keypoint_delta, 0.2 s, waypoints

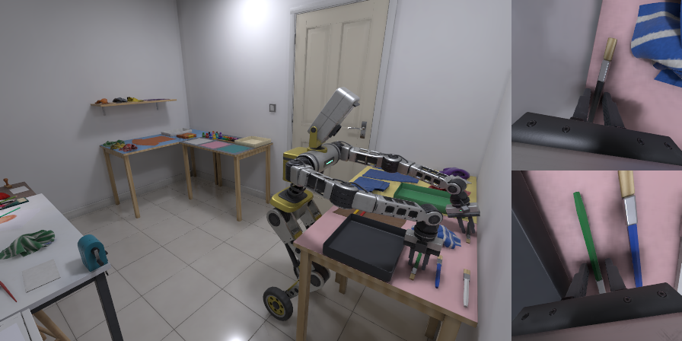R 593 655 757, 0 100 0, 77 0 -64, 31. L 945 650 963, 31 92 -26, -71 40 58, 23. Base. Camera 1429, -1 34 94, 100 2 0

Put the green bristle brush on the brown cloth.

R501501500504499496495499503 L501505499504498497496503504 B500500500
